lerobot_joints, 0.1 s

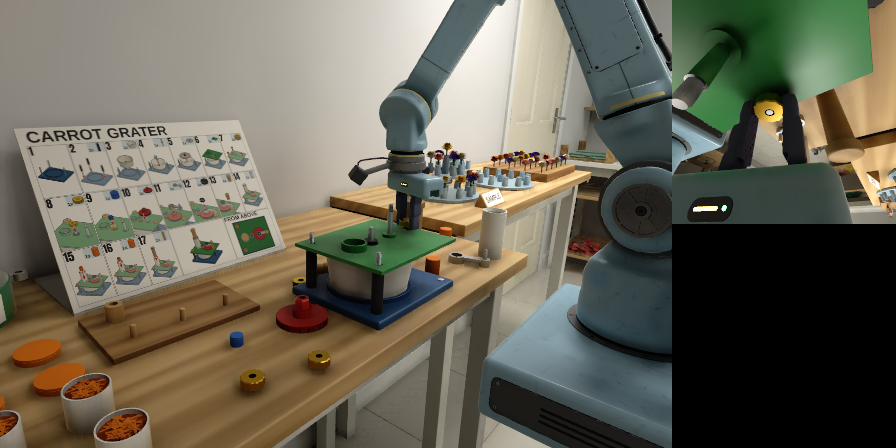R joints 13 22 17 129 -22 36 113, 437 8 108, -1 0 -100, 95 -31 -1, 25. Torso joints 507. Camera -3 691 328, 64 -72 -28, -75 -67 2
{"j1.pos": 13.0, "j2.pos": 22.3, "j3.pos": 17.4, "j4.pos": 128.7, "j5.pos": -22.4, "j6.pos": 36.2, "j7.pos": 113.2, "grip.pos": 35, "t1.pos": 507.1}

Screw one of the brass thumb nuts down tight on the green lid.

{"j1.pos": 7.6, "j2.pos": 21.2, "j3.pos": 9.8, "j4.pos": 129.6, "j5.pos": -15.5, "j6.pos": 34.3, "j7.pos": 133.5, "grip.pos": 24, "t1.pos": 506.9}
